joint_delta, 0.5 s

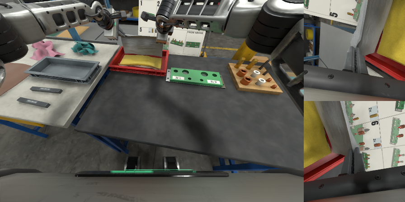R joints 98 9 -105 59 -119 53 -18, 707 -48 957, 75 1 -67, 66 -12 74, 2. L joints 95 24 -102 50 -86 38 -74, 742 164 956, 70 -26 -67, -67 11 -74, 2. Torso joints 342. Base. Head 0 55. Camera 112 0 1205, 57 0 -82, 0 -100 0

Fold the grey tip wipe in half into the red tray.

R492519505557531537511499 L506536479574492538544499 B500500500
